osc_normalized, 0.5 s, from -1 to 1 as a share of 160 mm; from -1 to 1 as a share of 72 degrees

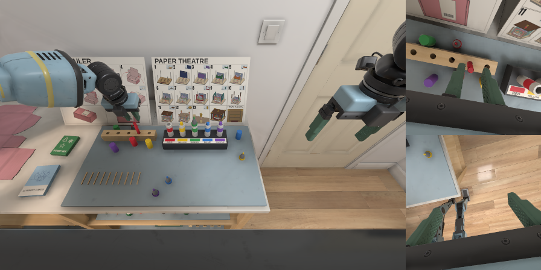R 390 -313 1096, 1 0 -100, 0 -100 0, 110. L 612 275 937, 25 -1 -97, 0 -100 1, 28. Base. Head 0 50. Camera 139 0 1396, 64 0 -77, 0 -100 0

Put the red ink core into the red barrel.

[0.000, 0.000, 0.000, 0.000, 0.000, 0.000, -1.00, 0.001, 0.021, -0.020, 0.000, 0.000, 0.000, 0.48, 0.000, 0.000, 0.000, 0.000, 0.000]
